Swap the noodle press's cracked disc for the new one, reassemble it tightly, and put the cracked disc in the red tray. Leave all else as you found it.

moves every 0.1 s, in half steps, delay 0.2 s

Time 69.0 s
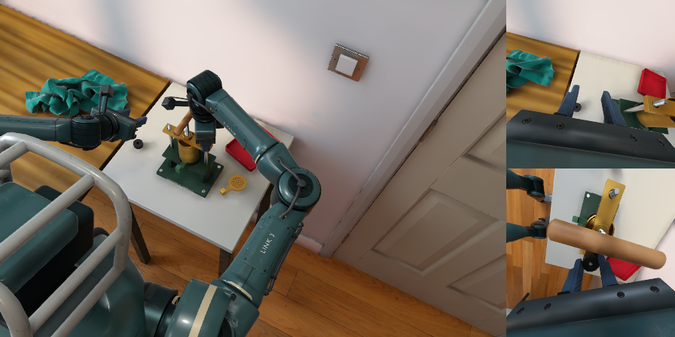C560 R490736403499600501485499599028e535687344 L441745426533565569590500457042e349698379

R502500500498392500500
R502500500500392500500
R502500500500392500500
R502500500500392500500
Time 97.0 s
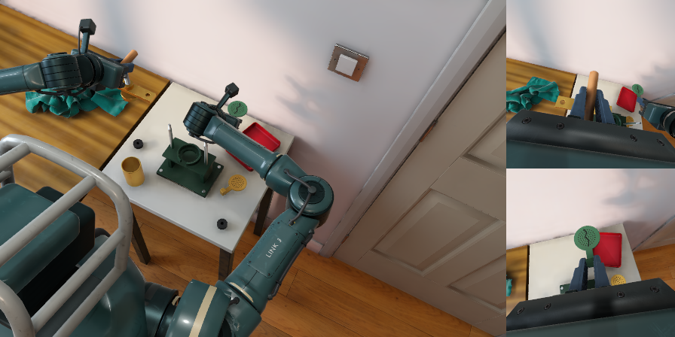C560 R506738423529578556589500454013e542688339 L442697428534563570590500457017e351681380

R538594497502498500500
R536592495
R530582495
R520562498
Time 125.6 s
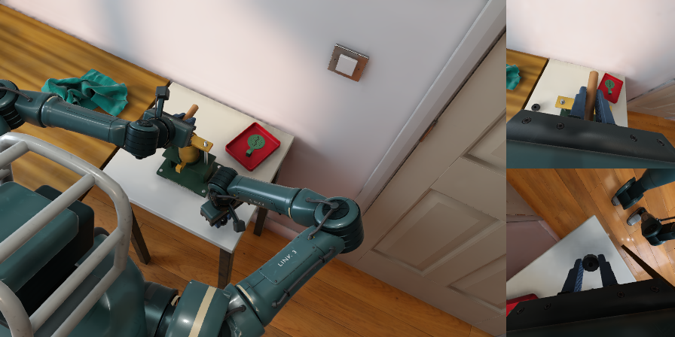C560 R502776367500600500424500435028e555685328 L478723410535563570590500456017e385689389

hold
hold
L500502500500500500521
hold
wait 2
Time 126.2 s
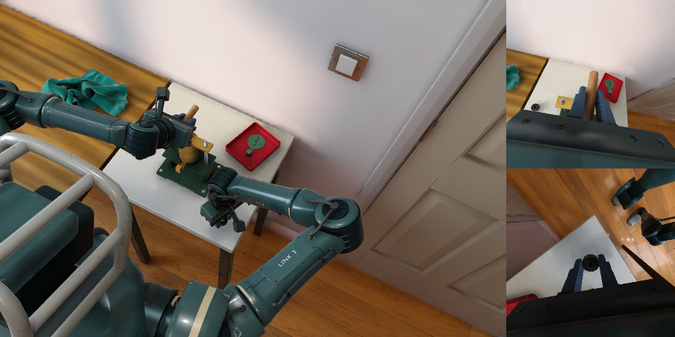C560 R502776367500600500424500435028e555685328 L478724410535563570590500455023e385690389

hold
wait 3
R498490504 L496494494
R496476512500504500500 L490482482
R493458524500508500500 L479466474500498500507
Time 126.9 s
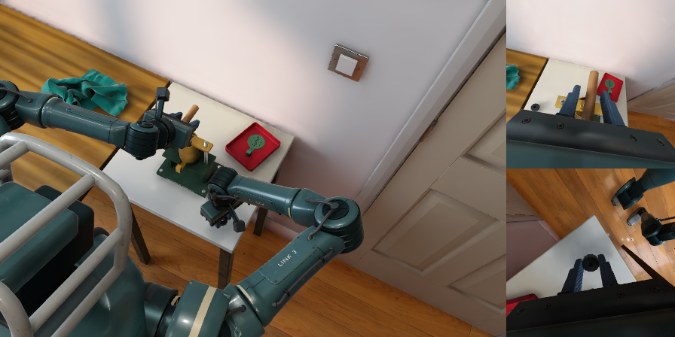C560 R502776367500600500424500435028e555685328 L478724410535563570590500456038e385690389

R489440536500510500500e496490504 L469450479498496502500e484466498
R487426542500512500500e482464512 L458444497498496502500e470460497
R487420544500514498500 L446450521498496502500
R485416548500516498500 L443484539
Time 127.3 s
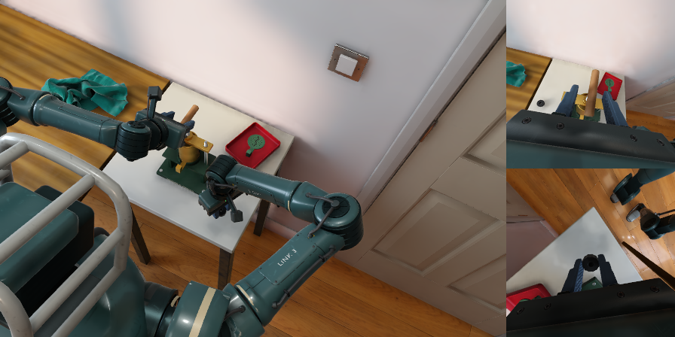C560 R500767372500600500421500439028e554683329 L473717406534563570590500457045e383685389

R485418548498516500500 L451534549498502500500
R485418548500514500500 L457568551
R485418548500514498500 L455580547500502502500
R485418548500514498500 L449580537
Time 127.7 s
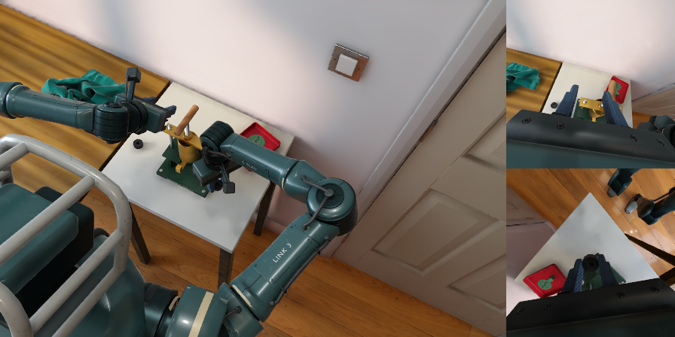C560 R497749382500600500414500449028e549673332 L462714413532564569591500458045e371684387

R485418548500516498500e460462519 L445578531
R483434550500516498500 L445576527
R475460557500516500500 L447572523e449524475
R475490551500514500500 L454562519
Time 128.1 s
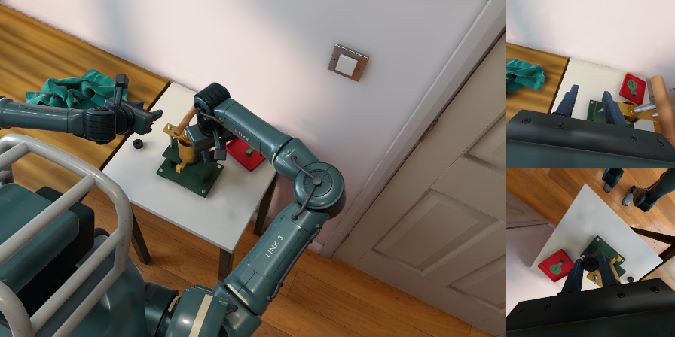C560 R494731392501600499409500459028e541666336 L451731422533565569590501457045e358694383

R483514532502508500500 L468544515
R492520516502504500500 L482524508
R498510506 L494508502
hold
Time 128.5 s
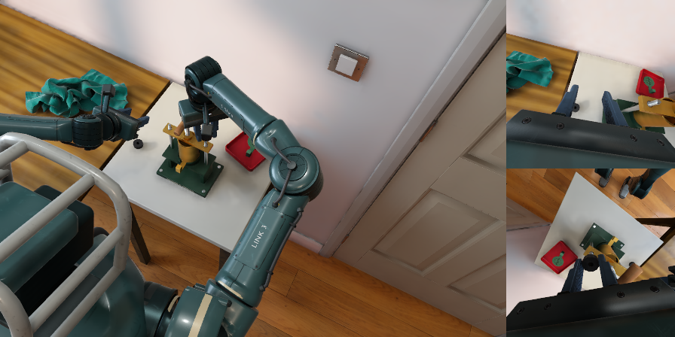C560 R489727402501600499405500468028e532665342 L442745426533565569590501457045e350699379

R500500500
hold
R500506500502496500500
R500514498502492502500
R500518498502490504500
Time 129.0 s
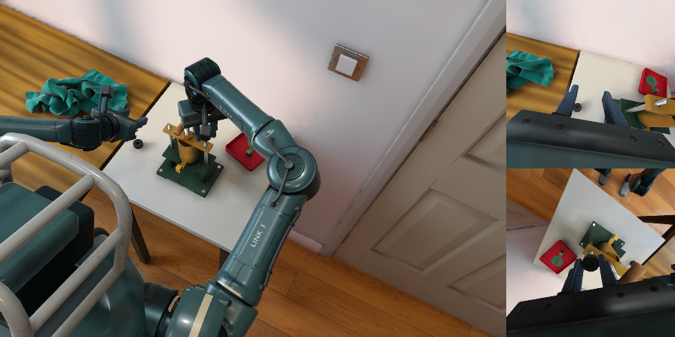C560 R489728403501600499405500468028e531666343 L441746426533565569590501457045e349699378

R500518500
R502518500
R500516500
R500510500
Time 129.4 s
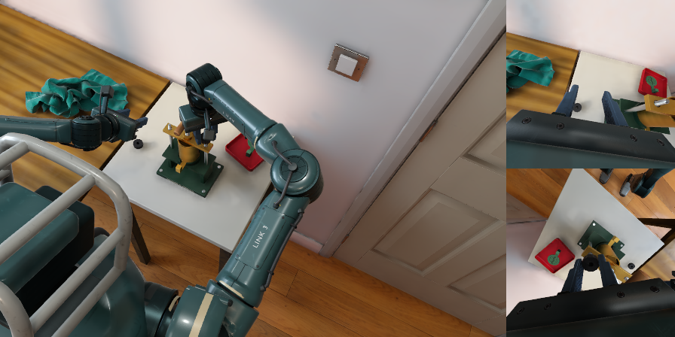C560 R489731403499600501407499463028e533668342 L441746426533565569590501457045e349699378

hold
hold
R500500498
hold
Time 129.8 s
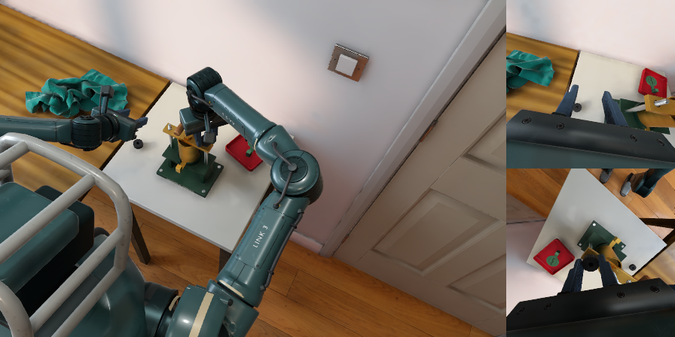C560 R489734403499600501407499463028e533669343 L441746426533565569590501457045e349699378

R500502498
R500508498
R500512498
R500512498
R500508498500524500500
R500504498500566500500
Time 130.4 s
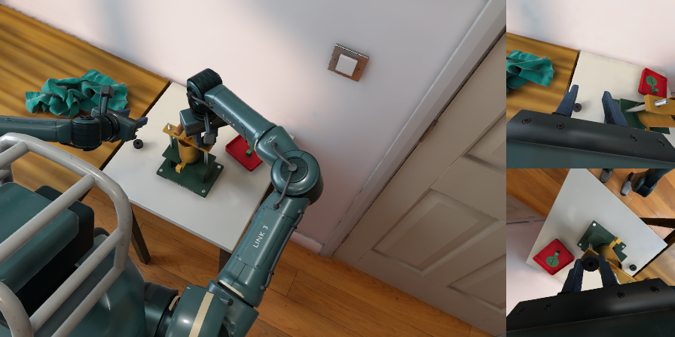C560 R489735403499600501407499463028e533670343 L441746426533565569590501457045e349699378

R500502498500598500500e494486498
R500502498500608500500
R500502498500608500500
R500502498500608500500
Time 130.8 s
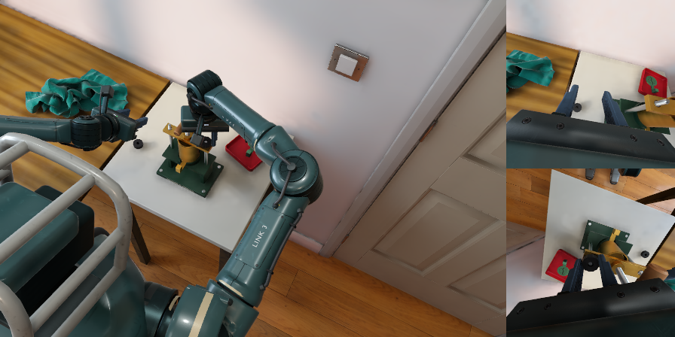C560 R489736403499600501400499505028e533669343 L441746426533565569590501457045e349699378

R502502498500610500500e492482498
R502502498500610500500
R502502498500610500500
R502502498500610500500
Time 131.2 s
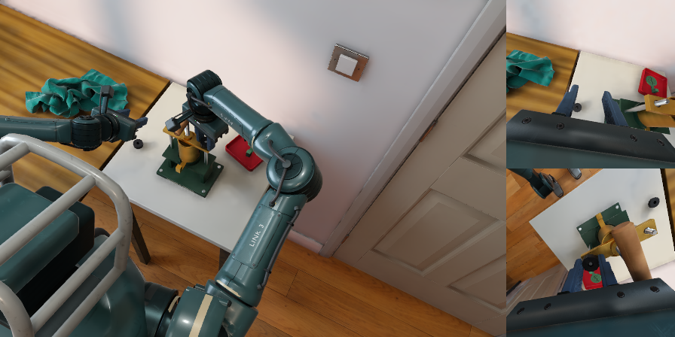C560 R489736403499600501435499576028e531666342 L441746426533565569590501457045e349699378

R502502498500610500500e490480498
R502504498500608500500
R504504496500608500500
R504504496500610500500e488478496 L500500500
